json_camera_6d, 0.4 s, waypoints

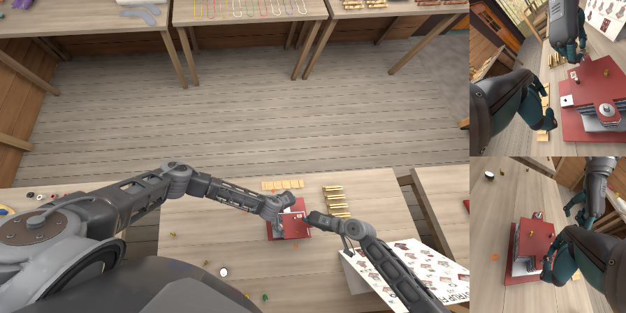R 360 314 785, 13 42 90, -88 -36 29, 7, tips 17 30 106, 18 61 108, 7 44 67, -10 41 60. L 229 226 809, 0 33 94, -91 39 -13, 18, tips 17 -24 107, 17 -70 108, 6 -43 74, -10 -40 66. Base. Camera 994, 0 -33 -94
{"right": {"position": [0.360, 0.314, 0.785], "rotation": [-0.448, 0.835, -0.320, -0.885, -0.361, 0.295], "gripper": 0.007, "thumb": [0.017, 0.030, 0.106], "index": [0.018, 0.061, 0.108], "middle": [0.007, 0.044, 0.067], "ring": [-0.010, 0.041, 0.060]}, "left": {"position": [0.229, 0.226, 0.809], "rotation": [0.408, 0.860, -0.305, -0.913, 0.385, -0.135], "gripper": 0.018, "thumb": [0.017, -0.024, 0.107], "index": [0.017, -0.070, 0.108], "middle": [0.006, -0.043, 0.074], "ring": [-0.010, -0.040, 0.066]}, "base": [0.000, 0.000, 0.000]}

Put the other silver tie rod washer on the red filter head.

{"right": {"position": [0.360, 0.318, 0.794], "rotation": [-0.448, 0.835, -0.321, -0.885, -0.361, 0.294], "gripper": 0.004, "thumb": [0.017, 0.032, 0.105], "index": [0.018, 0.058, 0.107], "middle": [0.007, 0.044, 0.066], "ring": [-0.010, 0.041, 0.060]}, "left": {"position": [0.229, 0.226, 0.809], "rotation": [0.408, 0.860, -0.305, -0.913, 0.385, -0.135], "gripper": 0.018, "thumb": [0.018, -0.024, 0.107], "index": [0.017, -0.070, 0.108], "middle": [0.006, -0.043, 0.074], "ring": [-0.010, -0.040, 0.066]}, "base": [0.000, 0.000, 0.000]}
